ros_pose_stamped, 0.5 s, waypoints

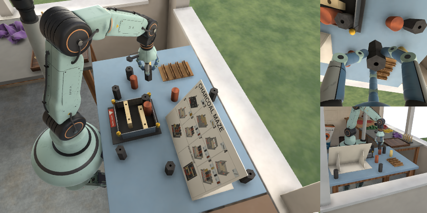R 348 239 178, 0 0 -100, 24 97 0, 34, tips 0 -21 146, 24 12 147, -24 13 146. Base. Camera 225 -464 932, 14 53 -84, 97 -24 1
pose: {position: {x: 0.3480, y: 0.2394, z: 0.1778}, orientation: {x: -0.119, y: -0.993, z: 0.000, w: 0.001}}
gripper: {position: 0.0344}
thumb: {thumb_x: 0.0000, thumb_y: -0.0211, thumb_z: 0.1458}
index: {index_x: 0.0238, index_y: 0.0125, index_z: 0.1465}
middle: {middle_x: -0.0244, middle_y: 0.0130, middle_z: 0.1462}
base: {forward: 0.0000, left: 0.0000, turn_left: 0.000}

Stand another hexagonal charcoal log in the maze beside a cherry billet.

pose: {position: {x: 0.3120, y: 0.0401, z: 0.1789}, orientation: {x: 0.005, y: -1.000, z: 0.002, w: 0.003}}
gripper: {position: 0.0196}
thumb: {thumb_x: 0.0000, thumb_y: -0.0144, thumb_z: 0.1434}
index: {index_x: 0.0098, index_y: 0.0075, index_z: 0.1405}
middle: {middle_x: -0.0104, middle_y: 0.0080, middle_z: 0.1412}
base: {forward: 0.0000, left: -0.0001, turn_left: 0.000}
